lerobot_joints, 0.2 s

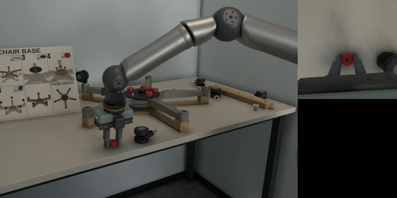R joints -18 66 31 61 -44 58 -103, 646 345 14, 16 -7 -99, -39 -92 0, 29. Torso joints 460. Camera 75 974 427, 54 -79 -30, -82 -57 1
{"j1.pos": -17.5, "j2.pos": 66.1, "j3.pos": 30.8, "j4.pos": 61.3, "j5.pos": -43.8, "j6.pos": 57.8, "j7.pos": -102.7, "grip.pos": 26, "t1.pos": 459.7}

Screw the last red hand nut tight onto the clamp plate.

{"j1.pos": -17.4, "j2.pos": 65.6, "j3.pos": 30.9, "j4.pos": 61.5, "j5.pos": -43.6, "j6.pos": 58.1, "j7.pos": -102.8, "grip.pos": 0, "t1.pos": 459.7}
